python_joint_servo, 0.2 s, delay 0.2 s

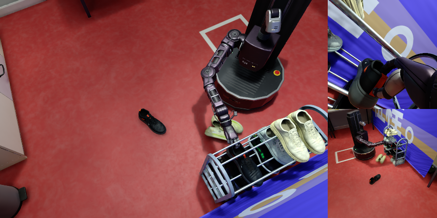R joints 83 6 -76 58 84 -29 -5, 656 167 452, 28 44 -85, 53 67 52, 40, tips 12 13 104, 20 65 105, 5 66 105, -8 34 55, -18 33 49. Torso joints 49. Base. Camera 1143 118 1743, -32 -29 -90, -56 83 -7
arm.servo_j([1.445, 0.102, -1.331, 1.013, 1.471, -0.505, -0.083])
arm.gripper.move(0.040)
arm.move_thumb(0.012, 0.013, 0.104)
arm.move_index(0.020, 0.065, 0.105)
arm.move_middle(0.005, 0.066, 0.105)
arm.move_ring(-0.008, 0.034, 0.055)
arm.move_little(-0.018, 0.033, 0.049)
torso.move(0.049)
base.move(0.000, 0.000, 0.000)

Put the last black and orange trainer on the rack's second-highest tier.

arm.servo_j([1.389, 0.280, -1.330, 1.283, 1.306, -0.316, 0.110])
arm.move_thumb(0.012, 0.013, 0.105)
arm.move_index(0.020, 0.066, 0.105)
arm.move_little(-0.018, 0.033, 0.050)
